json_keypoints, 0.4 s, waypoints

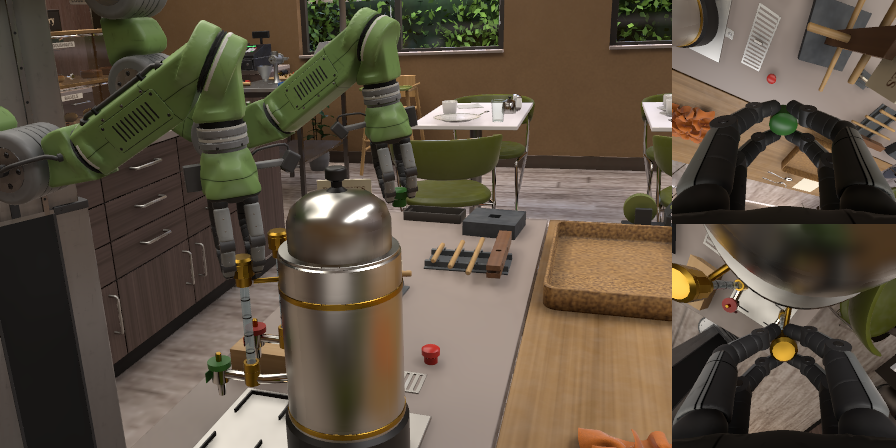R 535 43 1032, 3 3 -100, 87 -49 1, 2, tips 19 -11 147, 18 8 146, -18 9 146, -18 -7 146. L 500 409 1041, 9 11 -99, -77 64 0, 6, tips 19 10 145, 18 -12 145, -18 -11 146, -18 9 146. Base. Camera 1197 -458 1331, -67 68 -29, 73 69 -5
{"right": {"points": [531.7, 39.6, 1151.7, 525.7, 48.8, 1031.7, 545.1, 37.9, 1032.0], "thumb": [19.1, -10.6, 147.0], "index": [18.4, 7.6, 146.3], "middle": [-18.4, 8.9, 146.2], "ring": [-18.4, -7.4, 146.2]}, "left": {"points": [489.1, 395.4, 1159.3, 490.4, 416.9, 1040.5, 510.0, 400.5, 1040.5], "thumb": [18.6, 9.9, 145.3], "index": [18.4, -11.7, 145.3], "middle": [-18.4, -10.6, 145.5], "ring": [-18.4, 8.7, 145.7]}, "base": [0.0, 0.0, 0.000]}

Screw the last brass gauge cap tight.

{"right": {"points": [531.6, 40.1, 1153.7, 516.4, 56.0, 1033.6, 554.5, 33.2, 1034.0], "thumb": [19.0, -22.4, 145.7], "index": [18.4, 19.7, 144.3], "middle": [-18.4, 21.9, 145.6], "ring": [-18.4, -19.4, 144.2]}, "left": {"points": [489.2, 395.9, 1159.1, 492.6, 415.5, 1040.4, 508.0, 402.7, 1040.4], "thumb": [16.7, 1.8, 141.2], "index": [20.4, 1.3, 139.2], "middle": [-16.4, 1.8, 139.7], "ring": [-16.4, -4.4, 139.7]}, "base": [0.1, 0.1, 0.000]}
